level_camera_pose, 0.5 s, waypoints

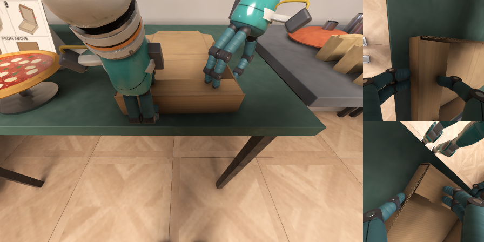R 102 158 266, -24 95 -19, -75 -31 -59, 75, tips 0 -46 145, 12 46 146, -12 45 146. L -66 174 218, 0 89 46, -1 -46 89, 45, tips 0 32 128, 12 -30 130, -12 -30 130. Base. Head 0 50. Camera 216, 0 76 64, 100 0 0
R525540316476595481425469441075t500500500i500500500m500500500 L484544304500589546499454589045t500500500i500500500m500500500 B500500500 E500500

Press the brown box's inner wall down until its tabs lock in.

R527539318476595480427469439064t500509499i500491500m500494500 L483545305500590543499457590045t500499502
